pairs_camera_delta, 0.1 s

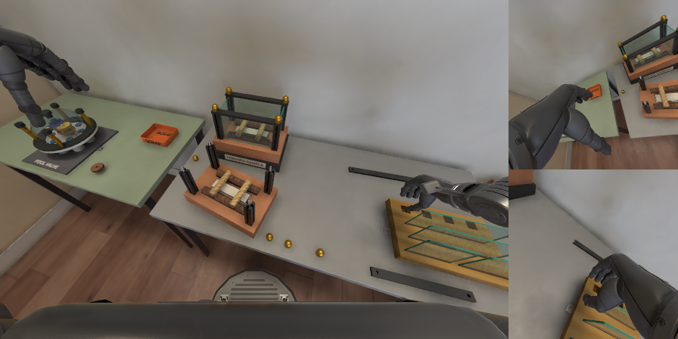R 467 94 533, -1 61 79, 28 -76 59, 34, tips 15 22 125, 21 72 126, 4 71 125, -12 72 122, -28 74 110. L -358 -128 326, 0 62 78, 0 78 -62, 96, tips 15 12 123, 21 -106 124, 4 -106 125, -13 -107 122, -28 -104 102. Base. Head 0 51. Camera 650, 0 -62 -78

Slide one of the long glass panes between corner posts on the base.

R: position x=+65 y=+11 z=-17 rotation rx=+0.1 ry=-0.2 rz=-1.1 grip=-1 thumb thumb_x=+0 thumb_y=-1 thumb_z=+0 index index_x=+0 index_y=+0 index_z=+0 middle middle_x=+0 middle_y=+0 middle_z=+0 ring ring_x=+0 ring_y=+0 ring_z=+0 little little_x=+0 little_y=+0 little_z=+0 | L: position x=+0 y=+0 z=+0 rotation rx=+0.0 ry=+0.0 rz=+0.0 | base forward=+0 left=+0 turn_left=+0.0 | head pan=+0.1 tilt=+0.0
